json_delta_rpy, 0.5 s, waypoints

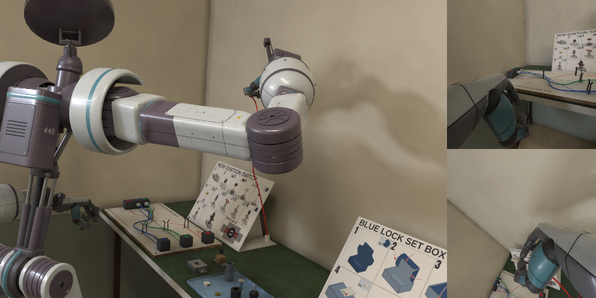R 498 -405 1400, 20 85 -48, 93 -32 -18, 1, tips 26 42 134, 28 71 137, 9 56 78. L 467 248 810, 27 -50 -82, -96 -10 -26, 10, tips 24 -37 134, 26 -79 136, 9 -54 93. Base. Camera -975 -980 1481, 90 41 -17, 42 -91 6

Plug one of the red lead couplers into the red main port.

{"right": {"position": {"x": -0.1, "y": 0.0, "z": 0.0}, "grip": 0.00, "thumb": {"thumb_x": 2.0, "thumb_y": 9.0, "thumb_z": -4.5}, "index": {"index_x": 1.0, "index_y": -7.1, "index_z": -4.0}, "middle": {"middle_x": 0.0, "middle_y": 0.0, "middle_z": -0.1}}, "left": {"thumb": {"thumb_x": -0.6, "thumb_y": -0.1, "thumb_z": -0.4}, "index": {"index_x": -0.5, "index_y": 0.2, "index_z": -0.1}, "middle": {"middle_x": 0.0, "middle_y": 0.0, "middle_z": -0.3}}, "base": {"forward": 0.1, "left": 0.1, "turn_left": 0.0}}
